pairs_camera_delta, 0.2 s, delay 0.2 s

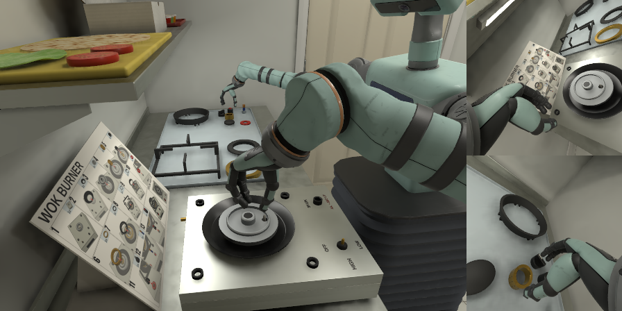R -22 -265 1474, 4 88 47, -82 -24 52, 61, tips 13 2 105, 20 76 106, 5 76 105. L 34 74 458, 5 88 46, 86 19 -47, 17, tips 12 -24 104, 19 -54 106, 6 -54 105. Base. Camera 537, -4 -88 -47

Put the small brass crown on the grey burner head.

R: position x=-1 y=+9 z=+4 rotation rx=+0.0 ry=+0.0 rz=+0.0 grip=+1 thumb thumb_x=+0 thumb_y=+0 thumb_z=+0 index index_x=+0 index_y=+0 index_z=+0 middle middle_x=+0 middle_y=+0 middle_z=+0 | L: position x=-1 y=-1 z=+1 rotation rx=+0.0 ry=+0.0 rz=+0.0 grip=-1 thumb thumb_x=+0 thumb_y=-1 thumb_z=+0 index index_x=+0 index_y=+0 index_z=+0 middle middle_x=+0 middle_y=+0 middle_z=+0 | base forward=+0 left=+0 turn_left=+0.0
